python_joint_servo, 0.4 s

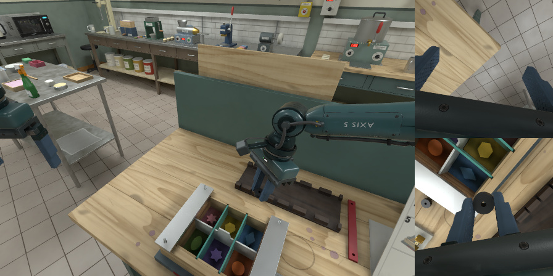R joints 101 38 -111 100 -75 69 -55, 454 -136 181, -7 16 -98, 93 36 -1, 26. L joints 133 68 -125 104 -74 92 -149, 421 371 316, 1 0 -100, 0 100 0, 110. Torso joints 510. Base. Head 0 36. Camera 117 0 594, 81 0 -59, 0 -100 0
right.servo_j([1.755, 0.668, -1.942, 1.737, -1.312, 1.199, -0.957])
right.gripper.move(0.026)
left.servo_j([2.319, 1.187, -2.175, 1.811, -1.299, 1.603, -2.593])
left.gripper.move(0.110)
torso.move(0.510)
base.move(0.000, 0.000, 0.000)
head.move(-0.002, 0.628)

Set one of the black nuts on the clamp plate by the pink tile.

right.servo_j([1.618, 0.295, -1.884, 1.290, -1.286, 1.196, -0.998])
right.gripper.move(0.001)
left.servo_j([2.319, 1.188, -2.175, 1.811, -1.298, 1.603, -2.593])
